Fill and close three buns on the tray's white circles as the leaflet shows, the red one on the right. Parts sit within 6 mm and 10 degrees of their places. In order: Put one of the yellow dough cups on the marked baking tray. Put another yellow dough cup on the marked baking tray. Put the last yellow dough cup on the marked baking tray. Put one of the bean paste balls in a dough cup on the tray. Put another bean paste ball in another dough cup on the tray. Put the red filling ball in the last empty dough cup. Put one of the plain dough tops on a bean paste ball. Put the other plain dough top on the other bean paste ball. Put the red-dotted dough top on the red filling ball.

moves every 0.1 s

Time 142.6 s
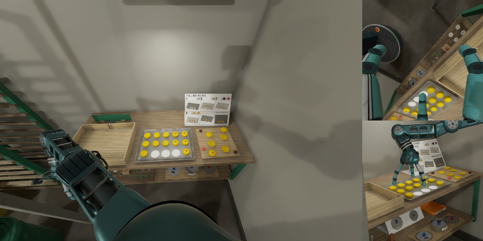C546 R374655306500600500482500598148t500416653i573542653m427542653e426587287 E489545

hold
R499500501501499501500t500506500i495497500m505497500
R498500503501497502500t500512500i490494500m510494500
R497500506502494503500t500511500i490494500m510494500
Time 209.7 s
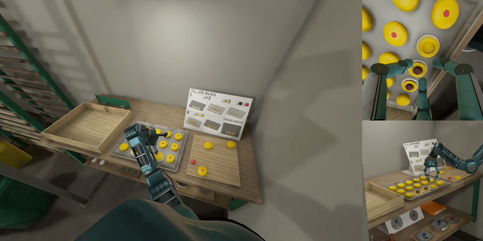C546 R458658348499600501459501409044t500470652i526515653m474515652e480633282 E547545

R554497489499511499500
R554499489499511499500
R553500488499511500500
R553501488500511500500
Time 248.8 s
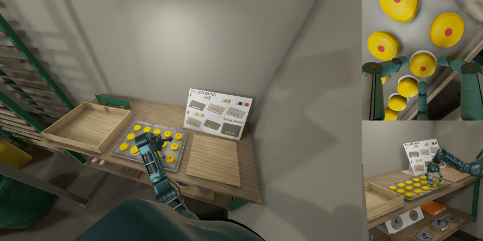C546 R462670346500600500472500404067t500458652i537521652m464521652e485639276 E547545

R502466500
R505457501500501500500
R509453503
R519461506500501500500
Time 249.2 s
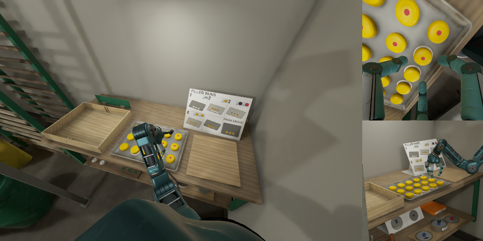C546 R464651347500600500472500404067t500458652i537521652m464521652e483634283 E547545

R528475507
R529488507499501500500
R524496506
R513499504
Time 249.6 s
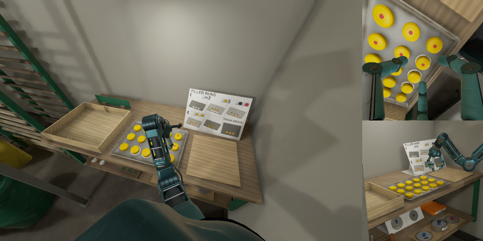C546 R476644349500600500471500404067t500458652i537521652m464521652e487632288 E547545

hold
hold
hold
hold
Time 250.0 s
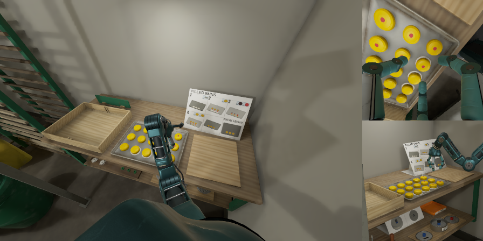C546 R477644350500600500471500404067t500458652i537521652m464521652e488632288 E547545

hold
hold
hold
hold
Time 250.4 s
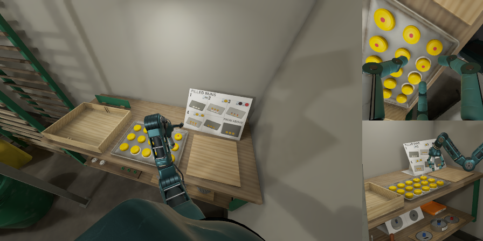C546 R477644350500600500471500404067t500458652i537521652m464521652e488632288 E547545

hold
hold
hold
hold
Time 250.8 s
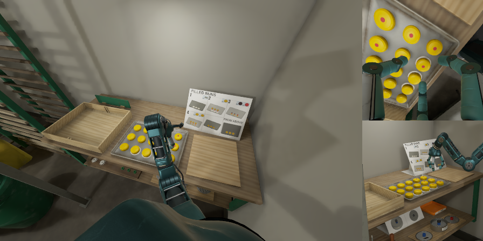C546 R477644350500600500471500404067t500458652i537521652m464521652e488632288 E547545

done
